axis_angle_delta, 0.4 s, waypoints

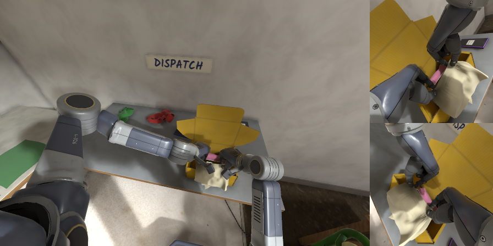R 460 -100 133, 7 7 -100, 88 46 10, 0, tips 17 44 124, 16 59 125, 7 45 63, -10 43 56, -22 41 51. L 469 -7 134, 7 -7 -100, -86 50 -9, 0, tips 15 -35 124, 17 -49 125, 7 -45 63, -10 -43 56, -22 -42 51. Base. Head 10 42. Camera 116 15 685, 73 13 -67, 17 -98 0

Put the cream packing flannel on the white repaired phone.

right position: 5.0 -0.2 -3.7; rotation: -0.14 -0.99 0.07 9.0; thumb: -0.1 0.9 -0.3; index: 0.2 -1.0 -0.4; middle: 0.0 0.0 0.1; ring: -0.1 0.0 -0.1; little: 0.1 -0.1 0.0
left position: 5.0 -0.1 -3.5; rotation: 0.10 -0.99 -0.10 9.0; thumb: 0.1 -1.0 -0.3; index: 0.2 1.0 -0.4; middle: 0.0 0.1 0.1; ring: 0.0 0.0 0.0; little: 0.1 0.0 0.0
base: 0.0 0.0 0.0
